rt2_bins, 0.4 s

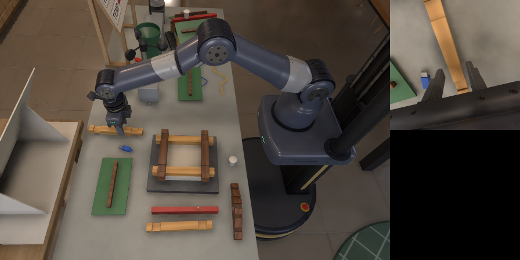R 696 29 41, -1 -1 -100, -6 -100 1, 41. Base. Camera 485 591 839, -6 -57 -82, -100 3 5

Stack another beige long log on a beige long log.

0 128 128 112 128 128 128 161 128 128 128
